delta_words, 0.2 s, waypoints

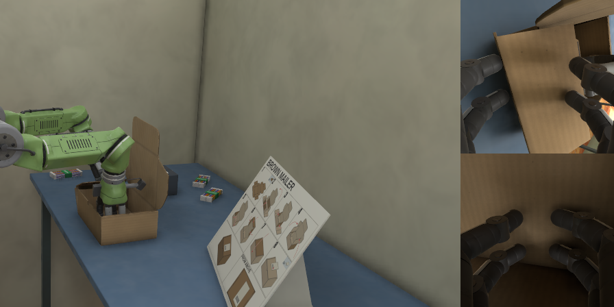R -287 582 1380, -9 97 24, 47 25 -85, 24, tips 18 -20 147, 18 20 147, -18 19 146, -18 -19 147. L -330 513 1561, 56 61 -56, 10 -72 -68, 59, tips 18 36 146, 18 -39 147, -18 -36 146, -18 36 147. Base. Camera 603, 2 25 97, 100 -9 0

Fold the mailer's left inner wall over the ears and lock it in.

R left 1 down 18 near 5 tipaway 0 open 18t500500500i500517504m500531505r500500500 L right 11 near 23 tipaway 13 ccw 4 tipright 4 close 2t500501500i500502500m500499500r500500500 B500500500
